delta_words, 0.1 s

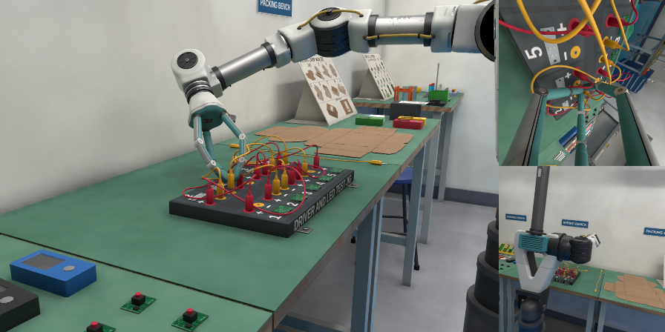R -39 248 882, 32 67 -67, 25 -74 -62, 1, tips 0 -3 196, 9 2 199, -9 3 198. Base. Camera 1102, 0 25 97, 100 -1 0

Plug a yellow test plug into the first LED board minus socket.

R down 4 tipaway 0 close 1t500506498i484493493m516493494 B500500500
